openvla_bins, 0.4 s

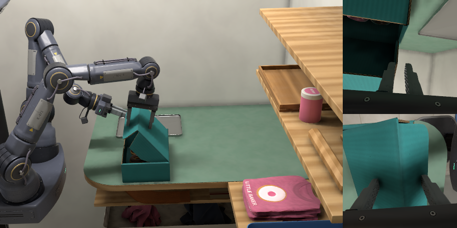R -119 36 1778, -18 89 42, -98 -15 -10, 72. L -185 0 1936, 91 35 23, -8 -40 91, 16. Base. Camera 1000, -2 -90 -44

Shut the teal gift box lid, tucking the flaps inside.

128 128 128 128 128 128 167 113 96 153 128 112 159 37 128 128 128
